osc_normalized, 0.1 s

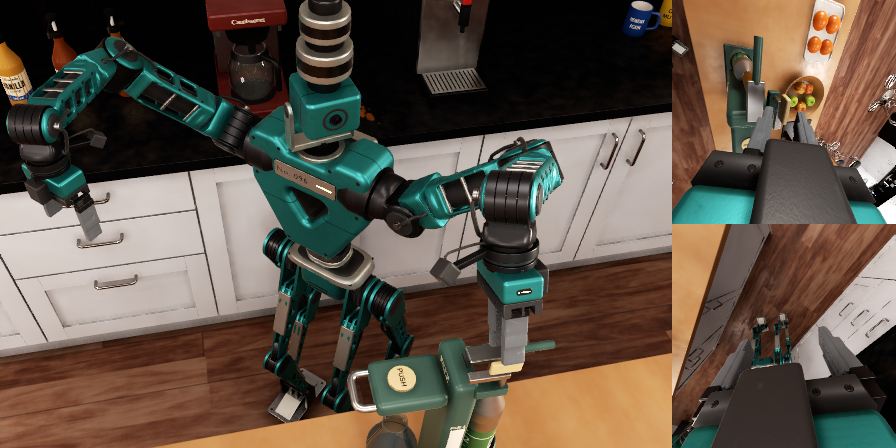R 483 -226 1274, 0 0 -100, 0 -100 0, 94. L 376 529 1381, 26 28 -92, 68 62 38, 32. Camera 893 601 2093, -58 -38 -72, -55 83 1

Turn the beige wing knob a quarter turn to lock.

[0.000, 0.000, 0.000, 0.000, 0.000, 0.000, -1.00, 0.009, 0.007, -0.025, -0.005, 0.031, 0.000, 0.32]
